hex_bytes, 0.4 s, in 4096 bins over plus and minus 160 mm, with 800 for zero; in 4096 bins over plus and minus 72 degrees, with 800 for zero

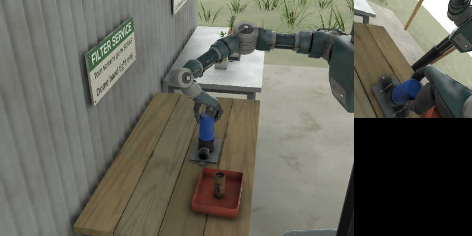R 100 749 1315, 0 100 0, 97 0 23, 48, tips 15 14 124, 25 78 125, 6 77 125, -10 43 56, -22 42 51. Camera 898, -1 49 87, 100 2 0

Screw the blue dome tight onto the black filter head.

7F77F77F97FE7FAC02A64800800800800800800800800800800800800800800800
